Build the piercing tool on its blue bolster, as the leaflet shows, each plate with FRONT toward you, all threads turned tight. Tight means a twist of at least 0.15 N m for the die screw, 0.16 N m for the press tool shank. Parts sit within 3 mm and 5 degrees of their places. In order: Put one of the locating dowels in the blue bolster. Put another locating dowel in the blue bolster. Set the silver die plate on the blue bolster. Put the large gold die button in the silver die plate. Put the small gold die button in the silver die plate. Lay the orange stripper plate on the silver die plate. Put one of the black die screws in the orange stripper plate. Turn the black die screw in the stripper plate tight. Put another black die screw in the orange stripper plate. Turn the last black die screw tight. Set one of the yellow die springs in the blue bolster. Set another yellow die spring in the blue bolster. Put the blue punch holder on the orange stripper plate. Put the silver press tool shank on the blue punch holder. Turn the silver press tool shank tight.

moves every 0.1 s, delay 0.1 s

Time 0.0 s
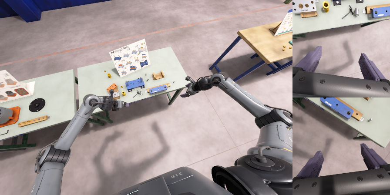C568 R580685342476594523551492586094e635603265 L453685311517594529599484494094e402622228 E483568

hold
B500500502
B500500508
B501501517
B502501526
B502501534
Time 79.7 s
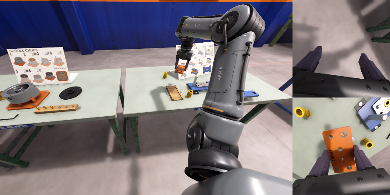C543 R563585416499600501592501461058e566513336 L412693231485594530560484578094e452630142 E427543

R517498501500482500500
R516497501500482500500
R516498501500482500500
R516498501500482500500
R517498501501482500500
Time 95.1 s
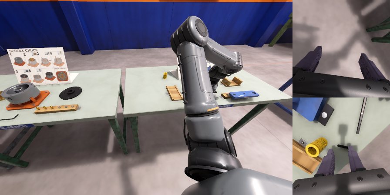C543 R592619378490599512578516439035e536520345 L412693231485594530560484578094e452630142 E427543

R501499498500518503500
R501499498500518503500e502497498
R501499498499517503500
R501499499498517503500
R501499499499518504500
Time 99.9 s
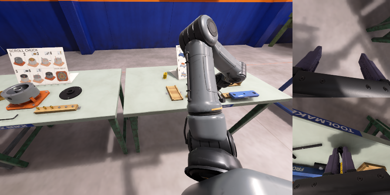C543 R594624376485596524421503438012e543519345 L412693231485594530560484578094e452630142 E427543

R502487504507487493500e486504502
R502490504508486492500e485508505
R502490504508486492500e489505503
R502490504508486493500e493501500
R501490505508486493500
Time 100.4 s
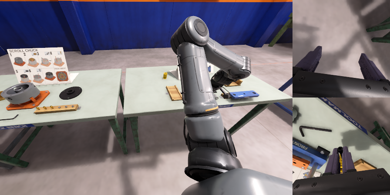C543 R595617379491593534441523423012e536520345 L412693231485594530560484578094e452630142 E427543

R501490505508486492500
R502490505508486491500
R502491505508486491500
R502492506507486491500
R502493507507487491500
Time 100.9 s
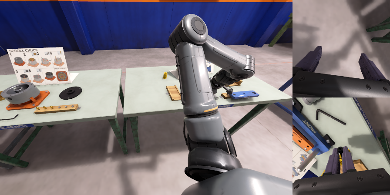C543 R596611381494588546469542415012e534518343 L412693231485594530560484578094e452630142 E427543

R502494507507487491500
R502494507507487490500
R503495508507487490500e499503503
R503496509507488489500
R504497510507488489500
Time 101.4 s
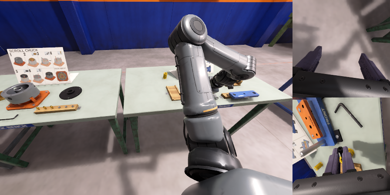C543 R597608386498582558503558418012e533519343 L412693231485594530560484578094e452630142 E427543

R504498510507488489500
R504498510507488488500
R503498511506489487500e502498498
R503499511506489488500
R503499511506489487500
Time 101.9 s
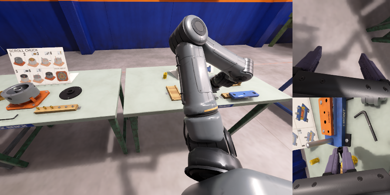C543 R599607392501575567532563429012e535519344 L412693231485594530560484578094e452630142 E427543

R504499511506489487500
R504498511506490487500
R504499511506490486500
R504499510506490486500
R503498510505491486500
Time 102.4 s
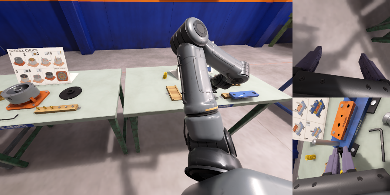C543 R601606398505566575561558446012e536520345 L412693231485594530560484578094e452630142 E427543

R503498511505491485500
R504499511505491485500
R504499510505492485500
R504499510506492485500e501508506
R503498511506492485500
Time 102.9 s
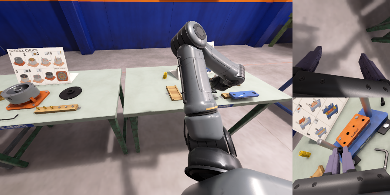C543 R603606404509556583583542463012e537523347 L412693231485594530560484578094e452630142 E427543

R503498511505492485500
R504499510504492485500
R504498510505493485500
R503498510505493484500
R503500510504494484500
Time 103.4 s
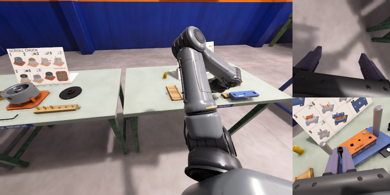C543 R605604410511544589596518479012e539526350 L412692231485594530560484578094e452630142 E427543

R503504509504495487500
R502508506503496490500
R501507503
R501503501501500498500
hold
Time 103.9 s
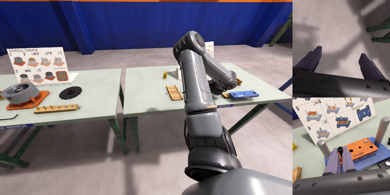C543 R606607413512538592599500487012e542530353 L412692231485594530560484578094e452630142 E427543

hold
hold
R500502501
R500505501
R500506501
R500504501
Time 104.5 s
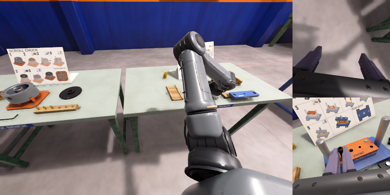C543 R606608413512537592599500487012e543531353 L412692231485594530560484578094e452630142 E427543

R501502500
hold
R500500500
hold
R500501500
R500503500
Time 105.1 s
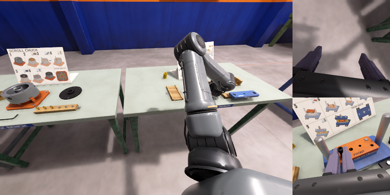C543 R606609413512537592599500487012e543531353 L412692231485594530560484578094e452630142 E427543

R500505500
R500504500
hold
hold
R500500500500500500510
hold
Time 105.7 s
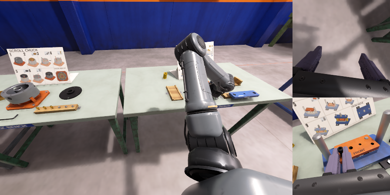C543 R606611413512537592599500487012e544532354 L412692231485594530560484578094e452630142 E427543

hold
hold
R500498500
R500488500497500500500e491496497
R500477500494500501500e481491494
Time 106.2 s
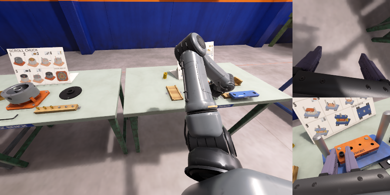C543 R606609413512539591599500487022e542531353 L412693231485594530560484578094e452630142 E427543

R500479500489500502500
R500489500484500502500
R500494500482500502500
R500495499482500503500
R500496499481500503500
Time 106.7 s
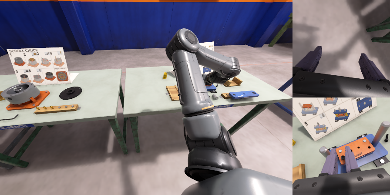C543 R606602413510563577599500487022e533528350 L412693231485594530560484578094e452630142 E427543

R500497499481500502500e497504501
R500497499482500502500
R500498499482500503500
R500499501482500503500
R500501502481500502500e518495500
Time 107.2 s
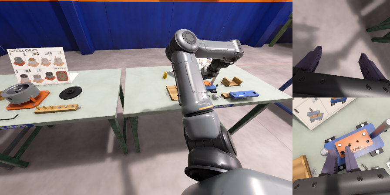C543 R606601413507585553599500487022e534529351 L412692231485594530560484578094e452630142 E427543

R500503502481500502500
R500505501482500503500e526496500
R500507499482500503500e532494497
R500507499482500503500e536494496
R500507499482500503500e538501498
